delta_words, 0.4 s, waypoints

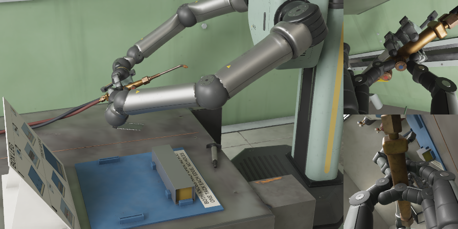R -191 736 1787, 8 4 -100, 45 89 7, 0, tips 0 -16 147, 23 13 146, 0 -19 107, -23 16 147. L -175 725 1748, 3 8 100, -94 -35 6, 15, tips 0 18 144, 23 -82 144, 0 -15 146, -23 -85 142. Base. Camera 1330, 0 42 91, 100 1 0

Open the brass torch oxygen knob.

R up 1 away 1 tipaway 0t500522491i500489496m500493499r500486494 L right 1 up 3 near 18 cw 1 tipleft 11 open 6t500505500i500496498m500495500r500497497 B500500500
